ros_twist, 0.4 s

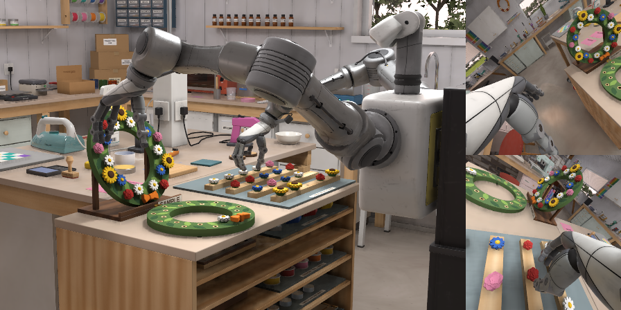R 673 -287 940, 0 0 -100, 64 77 0, 35, tips 14 25 134, 26 76 135, 7 76 135, -11 44 71. L 523 497 1152, 0 0 -100, -100 0 0, 104, tips 9 10 133, 25 -112 135, 6 -113 135, -11 -113 131. Base. Camera -546 1704 1421, 53 -82 -19, -84 -54 1

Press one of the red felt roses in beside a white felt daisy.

right_twist: {linear: {x: 0.002, y: 0.006, z: -0.071}, angular: {x: 0.00, y: 0.00, z: 0.00}}
right_gripper: {position: 0.035}
right_thumb: {thumb_x: 0.000, thumb_y: 0.003, thumb_z: 0.000}
right_index: {index_x: 0.000, index_y: 0.000, index_z: 0.000}
right_middle: {middle_x: 0.000, middle_y: -0.003, middle_z: 0.000}
right_ring: {ring_x: 0.000, ring_y: 0.000, ring_z: 0.000}
left_twist: {linear: {x: 0.000, y: 0.000, z: 0.000}, angular: {x: 0.00, y: 0.00, z: 0.00}}
left_gripper: {position: 0.104}
left_thumb: {thumb_x: 0.000, thumb_y: 0.000, thumb_z: 0.000}
left_index: {index_x: 0.000, index_y: 0.000, index_z: 0.000}
left_middle: {middle_x: 0.000, middle_y: 0.000, middle_z: 0.000}
left_ring: {ring_x: 0.000, ring_y: 0.000, ring_z: 0.000}
cmd_vel: {linear: {x: 0.000, y: 0.000}, angular: {z: 0.000}}
